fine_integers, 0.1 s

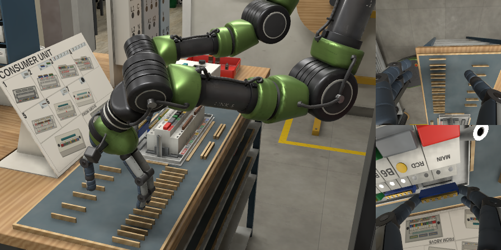R 579 -64 959, 21 -4 -98, 37 93 4, 68, tips 0 -40 146, 12 41 148, -12 50 147. L 546 390 1029, -1 -1 -100, 94 -35 0, 96, tips 0 57 145, 12 -56 147, -12 -56 147. Base. Camera 365 1133 1509, 6 -91 -41, -100 -8 1
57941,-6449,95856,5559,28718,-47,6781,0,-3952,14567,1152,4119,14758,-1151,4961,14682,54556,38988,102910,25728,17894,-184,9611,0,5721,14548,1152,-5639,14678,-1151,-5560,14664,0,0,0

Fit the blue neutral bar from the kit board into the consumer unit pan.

57997,-6490,95654,5562,28724,-46,5285,0,-2598,14388,1152,2253,14508,-1151,4929,14683,54597,38991,102903,25728,17895,-193,9584,0,5716,14560,1152,-5604,14682,-1152,-5600,14670,11,15,2
